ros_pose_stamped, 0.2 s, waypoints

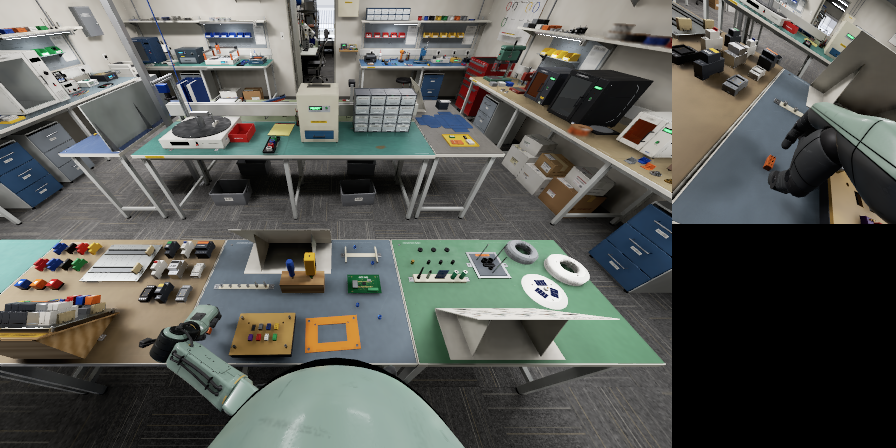R 435 492 54, 1 14 -99, 100 -4 0, 26, tips 20 25 149, 20 88 150, 8 52 89, -14 48 80. Base. Head 0 45. Camera 111 0 933, 71 0 -71, 0 -100 0
pose: {position: {x: 0.4346, y: 0.4923, z: 0.0537}, orientation: {x: -0.720, y: -0.691, z: -0.050, w: 0.046}}
gripper: {position: 0.0262}
thumb: {thumb_x: 0.0195, thumb_y: 0.0249, thumb_z: 0.1487}
index: {index_x: 0.0197, index_y: 0.0883, index_z: 0.1500}
middle: {middle_x: 0.0077, middle_y: 0.0521, middle_z: 0.0893}
ring: {ring_x: -0.0136, ring_y: 0.0481, ring_z: 0.0795}
base: {forward: 0.0000, left: 0.0000, turn_left: 0.000}
head: {pan: 0.001, tilt: 0.785}

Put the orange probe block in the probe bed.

pose: {position: {x: 0.4324, y: 0.4901, z: 0.0514}, orientation: {x: -0.722, y: -0.692, z: -0.005, w: 0.005}}
gripper: {position: 0.0264}
thumb: {thumb_x: 0.0195, thumb_y: 0.0252, thumb_z: 0.1487}
index: {index_x: 0.0190, index_y: 0.0879, index_z: 0.1499}
middle: {middle_x: 0.0076, middle_y: 0.0522, middle_z: 0.0896}
ring: {ring_x: -0.0137, ring_y: 0.0481, ring_z: 0.0797}
head: {pan: 0.001, tilt: 0.787}
